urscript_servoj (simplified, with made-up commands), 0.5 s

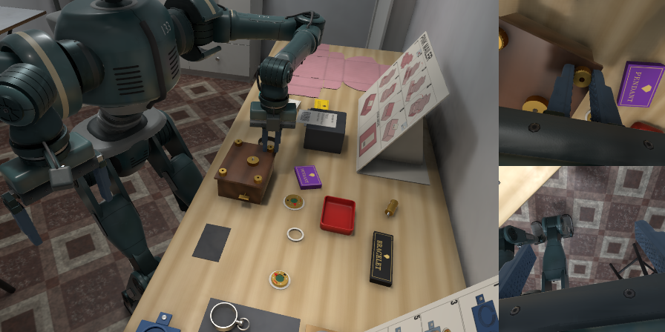R joints -10 114 22 122 -64 86 -142, 341 -339 219, 0 0 -100, 0 -100 0, 110. L joints 84 49 -88 124 -94 90 -158, 363 164 81, 0 0 -100, 80 60 0, 18. Torso joints 335. Base. Camera 804 -472 646, -48 60 -63, 77 64 2
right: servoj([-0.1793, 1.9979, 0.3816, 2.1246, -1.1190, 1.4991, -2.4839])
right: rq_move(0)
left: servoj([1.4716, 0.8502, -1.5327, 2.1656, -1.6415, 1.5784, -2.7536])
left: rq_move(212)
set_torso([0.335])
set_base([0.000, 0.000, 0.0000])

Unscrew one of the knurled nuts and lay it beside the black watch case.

left: servoj([1.4444, 0.8509, -1.5019, 2.1669, -1.6510, 1.5949, -2.0069])
left: rq_move(255)
